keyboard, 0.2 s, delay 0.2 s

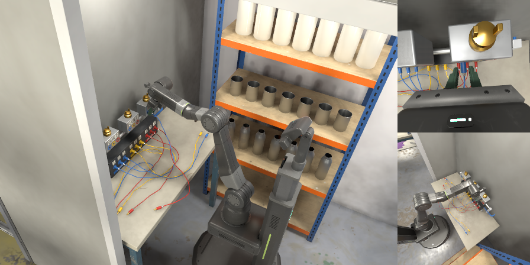R -211 1229 1575, -33 93 18, 48 0 88, 24. Base. Camera 2256, 3 66 75, 100 -4 0

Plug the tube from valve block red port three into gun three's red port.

> d15 r10 s35
